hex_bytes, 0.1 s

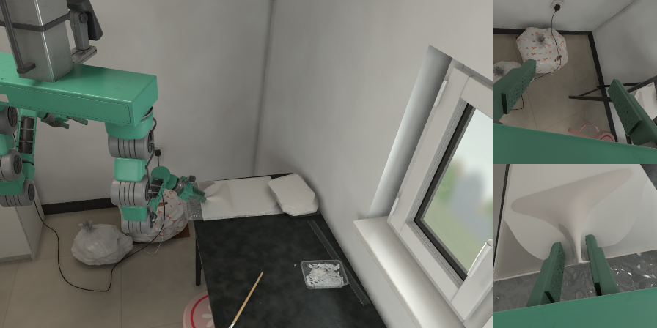R -103 1241 1393, 80 57 16, 20 0 -98, 30. L -715 981 1556, 45 67 59, 89 -39 -24, 104. Base. Camera 1264, 4 59 80, 100 -8 0

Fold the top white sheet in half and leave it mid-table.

8027FE80D807807807CFE800800800800800800000800800800
